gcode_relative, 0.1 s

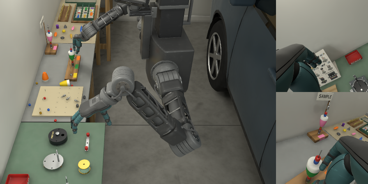R 461 -522 169, 23 9 -97, 37 -93 0, 13, tips 15 27 125, 15 66 126, 7 43 74, -10 40 66. L 382 529 551, 0 0 -100, -100 0 0, 96, tips 15 12 123, 21 -106 124, 4 -106 125, -13 -107 122. Base. Camera 375 1339 1389, -14 -75 -65, -99 15 4

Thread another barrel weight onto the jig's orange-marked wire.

T1 G91 G1 X-5.4 Y21.3 Z-5.8 A0.1 B-0.6 C-3.6 S12.6
